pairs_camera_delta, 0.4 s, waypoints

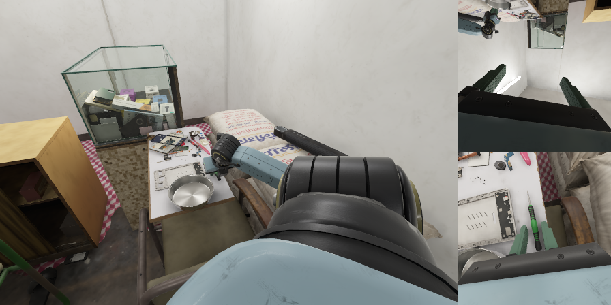R -50 74 769, -20 40 89, 93 -20 30, 28. L -345 158 104, 0 -46 89, -97 -21 -10, 110. Camera 1235, 0 -82 -57

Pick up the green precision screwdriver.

R: position x=+0 y=+3 z=+2
